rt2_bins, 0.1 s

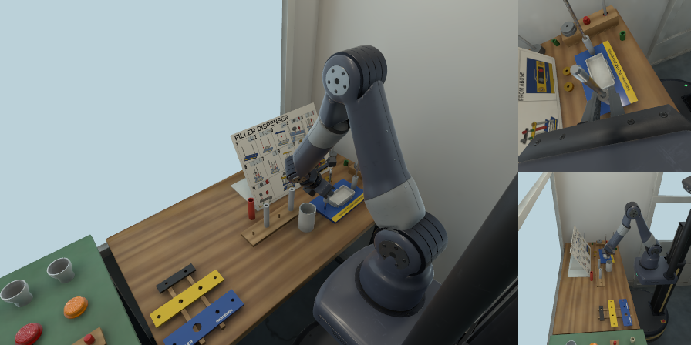R 390 -162 106, -6 -67 -74, -99 10 -1, 18. Base. Camera -45 483 778, 62 -49 -62, -64 -77 -3

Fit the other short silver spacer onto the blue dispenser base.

0 128 128 118 128 128 128 237 128 128 128
